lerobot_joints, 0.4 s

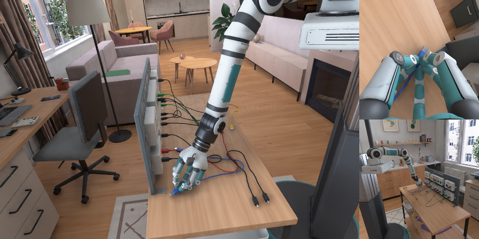R joints -52 87 74 160 19 -61, 455 556 830, 28 55 -79, 73 -66 -19, 10, tips 0 -12 145, 12 -4 145, 7 10 145, -8 12 145, -13 -5 146. Torso joints 943. Base. Camera 146 1029 1410, 45 -75 -48, -88 -47 -9
{"j1.pos": -52.2, "j2.pos": 86.5, "j3.pos": 74.0, "j4.pos": 160.4, "j5.pos": 19.5, "j6.pos": -61.5, "grip.pos": 6, "thumb_x.pos": 0.0, "thumb_y.pos": -12.1, "thumb_z.pos": 145.3, "index_x.pos": 11.7, "index_y.pos": -3.8, "index_z.pos": 144.8, "middle_x.pos": 7.2, "middle_y.pos": 9.9, "middle_z.pos": 145.3, "ring_x.pos": -7.6, "ring_y.pos": 12.2, "ring_z.pos": 145.4, "little_x.pos": -13.1, "little_y.pos": -5.4, "little_z.pos": 145.6, "t1.pos": 943.2, "forward.pos": 0.0, "left.pos": 0.0, "turn_left.pos": 0.0}

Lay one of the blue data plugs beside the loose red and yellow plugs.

{"j1.pos": -52.3, "j2.pos": 82.3, "j3.pos": 78.7, "j4.pos": 161.0, "j5.pos": 19.8, "j6.pos": -61.9, "grip.pos": 4, "thumb_x.pos": 0.0, "thumb_y.pos": -10.8, "thumb_z.pos": 144.6, "index_x.pos": 9.9, "index_y.pos": -2.9, "index_z.pos": 144.4, "middle_x.pos": 5.8, "middle_y.pos": 8.3, "middle_z.pos": 144.4, "ring_x.pos": -7.1, "ring_y.pos": 9.0, "ring_z.pos": 144.1, "little_x.pos": -10.8, "little_y.pos": -3.4, "little_z.pos": 144.3, "t1.pos": 943.2, "forward.pos": 0.0, "left.pos": 0.0, "turn_left.pos": 0.0}
